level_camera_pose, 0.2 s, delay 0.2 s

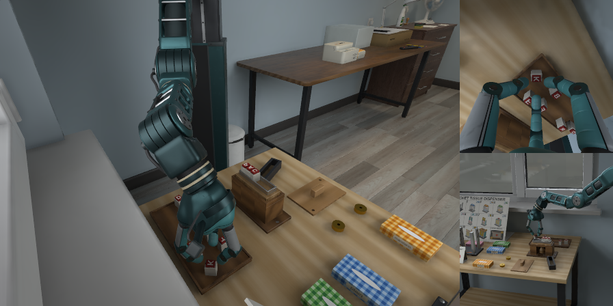R -43 412 316, 0 100 0, -82 0 58, 31, tips 0 -24 153, 21 12 153, -21 12 152. Base. Camera 470, -1 53 85, 100 2 0
R489603329500600500418500558031t500500500i500500500m500500500 B500500500

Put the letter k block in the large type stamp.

R489606329500600500417500556031t500501500
